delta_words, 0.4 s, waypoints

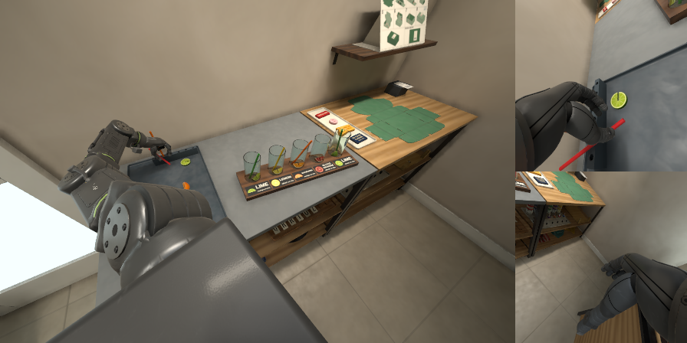R 508 276 -160, 0 100 0, 76 0 64, 81, tips 13 -10 103, 18 89 104, 3 90 105, -11 90 102, -24 88 86. L -426 536 575, 0 100 0, -61 0 -79, 28, tips 12 -19 105, 20 -60 105, 5 -60 106, -9 -34 55, -19 -34 49. Base. Head 50 48. Camera 1487, 0 74 67, 100 0 0

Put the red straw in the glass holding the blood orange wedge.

R right 0 L left 1 down 19 near 1 open 1t500500500i500500500m500500500r500500500l500500499 B500500500
